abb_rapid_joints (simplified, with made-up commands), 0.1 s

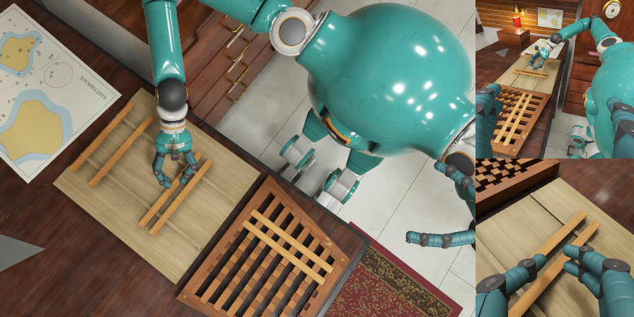R joints 87 105 -69 130 -101 32 -85, 510 -261 858, 54 39 -75, 73 -65 19, 20, tips 0 -19 145, 12 18 147, -12 18 147. L joints 48 66 55 137 -42 87 -85, 267 204 1128, 19 -91 -38, -98 -21 3, 126, tips 0 75 145, 12 -74 147, -12 -74 147. Torso joints 360. Base. Camera 601 21 1836, -23 -19 -95, -64 77 0
T_ROB_R: MoveAbsJ [87.1,105.5,-68.7,130.0,-101.3,32.4,-84.7], v10, fine, tool0;
T_ROB_R: g_MoveTo 20.1;
T_ROB_R: Set_thumb [0.0,-19.1,145.2];
T_ROB_R: Set_index [11.5,18.1,146.6];
T_ROB_R: Set_middle [-11.5,18.2,146.8];
T_ROB_L: MoveAbsJ [48.3,66.1,54.7,136.6,-42.0,86.6,-84.6], v10, fine, tool0;
T_ROB_L: g_MoveTo 126.1;
T_ROB_L: Set_thumb [0.0,75.1,145.4];
T_ROB_L: Set_index [11.5,-74.1,146.5];
T_ROB_L: Set_middle [-11.5,-74.1,146.5];
Set_torso [360.2];
Set_base [0.0,0.0,0.0];

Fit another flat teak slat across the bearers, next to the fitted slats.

T_ROB_R: MoveAbsJ [84.8,109.4,-68.6,129.3,-105.9,31.4,-76.2], v300, fine, tool0;
T_ROB_R: g_MoveTo 20.8;
T_ROB_R: Set_thumb [0.0,-19.8,146.0];
T_ROB_R: Set_index [11.5,18.4,146.1];
T_ROB_R: Set_middle [-11.5,18.3,146.8];
Set_base [0.2,0.0,0.0];
